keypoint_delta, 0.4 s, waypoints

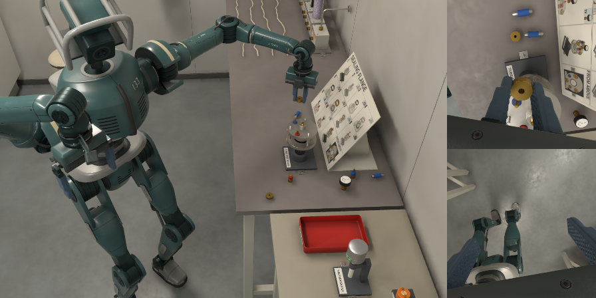R -330 794 749, 0 100 0, -69 0 -73, 110. L 255 1109 1436, 0 100 0, 92 0 -39, 25. Base. Camera 1337, -2 69 73, 100 3 0

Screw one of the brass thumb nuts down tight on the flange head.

R500500500 L513486407480501519521501477 B500500500
